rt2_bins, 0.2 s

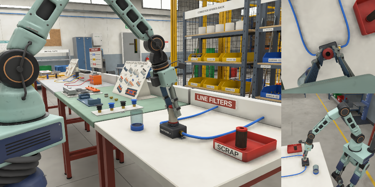R 509 -252 100, 27 -14 -95, -46 -89 1, 34. Base. Camera -289 -665 339, 80 58 -18, 58 -81 -3

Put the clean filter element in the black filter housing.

0 128 128 122 128 128 128 201 128 128 128
